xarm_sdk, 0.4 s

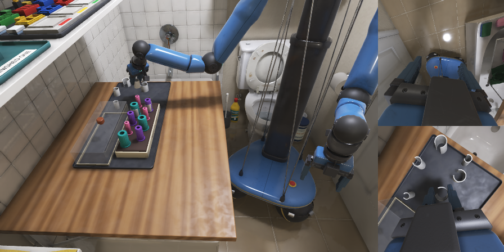R 300 -744 112, -17 -47 -87, -94 35 0, 33. L 510 150 55, 0 0 -100, 0 -100 0, 94. Camera 1078 -10 683, -66 -37 -66, -46 89 -4
right.set_servo_cartesian([299.9, -743.6, 111.7, -179.7, -30.0, -110.5])
right.set_gripper_position(299)
left.set_servo_cartesian([510.3, 149.6, 54.7, -180.0, 0.0, 0.0])
left.set_gripper_position(850)

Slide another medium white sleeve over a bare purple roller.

right.set_servo_cartesian([324.0, -730.3, 149.7, -179.9, -29.8, -93.4])
right.set_gripper_position(271)
left.set_servo_cartesian([510.4, 149.8, 54.6, -180.0, 0.0, 0.1])
